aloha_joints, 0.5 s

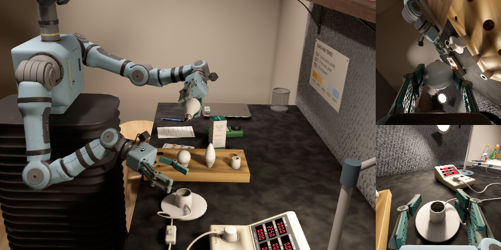R joints -2 23 125 -25 -62 -135, 466 -394 90, 84 -49 -24, -50 -86 -1, 75. L joints 67 -14 37 69 -91 161, 510 -131 207, -15 -95 -26, 58 13 -81, 60. Torso joints 211. Camera 495 -1289 646, 0 91 -40, 100 1 2
[1.164, -0.249, 0.654, 1.203, -1.594, 2.817, 0.50, -0.038, 0.399, 2.183, -0.429, -1.077, -2.364, 0.63, 0.211]

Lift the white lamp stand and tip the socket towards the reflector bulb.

[1.160, -0.252, 0.651, 1.213, -1.602, 2.898, 0.47, -0.039, 0.399, 2.183, -0.429, -1.077, -2.364, 0.63, 0.211]
